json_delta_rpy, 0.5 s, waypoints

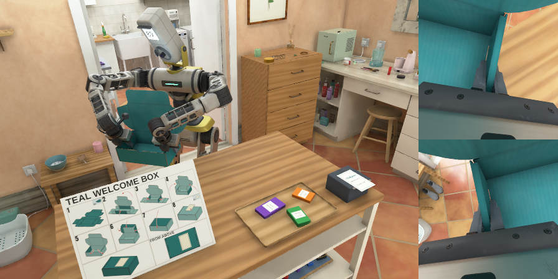R 420 -100 128, -54 -4 -84, -7 100 0, 9. L 409 135 128, -54 -4 -84, -8 100 0, 9. Base. Camera 1366 720 800, -80 -34 -49, -36 93 -6

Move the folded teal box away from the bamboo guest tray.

{"right": {"position": {"x": 0.6, "y": 1.1, "z": -0.1}, "rotation": {"roll": -0.1, "pitch": 0.6, "yaw": -0.6}, "grip": 0.00}, "left": {"position": {"x": 0.0, "y": -0.5, "z": 0.1}, "rotation": {"roll": -0.1, "pitch": -1.0, "yaw": 0.0}, "grip": 0.00}, "base": {"forward": -12.8, "left": 0.1, "turn_left": -1.7}}
